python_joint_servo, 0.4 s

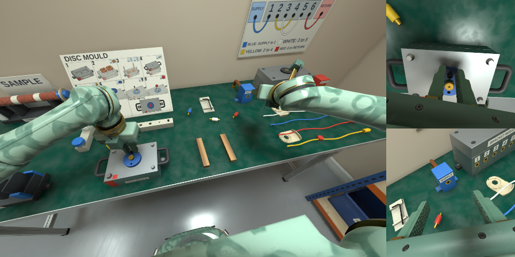R joints 77 75 -72 129 54 -93 -69, 553 -389 172, 76 -32 -56, -39 -92 -1, 77. L joints 76 38 -67 116 122 -132 -70, 453 151 87, 0 -1 -100, -16 -99 1, 19. Torso joints 238. Base. Head -12 51. Camera 184 -16 486, 62 -13 -78, -21 -98 0
right.servo_j([1.352, 1.309, -1.259, 2.251, 0.941, -1.617, -1.201])
right.gripper.move(0.077)
left.servo_j([1.330, 0.655, -1.161, 2.018, 2.132, -2.296, -1.215])
left.gripper.move(0.019)
torso.move(0.238)
base.move(0.000, 0.000, 0.000)
head.move(-0.208, 0.889)

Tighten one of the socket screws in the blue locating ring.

right.servo_j([1.351, 1.309, -1.260, 2.250, 0.939, -1.616, -1.201])
left.servo_j([1.438, 0.700, -1.293, 2.023, 2.094, -2.138, -0.453])
left.gripper.move(0.016)
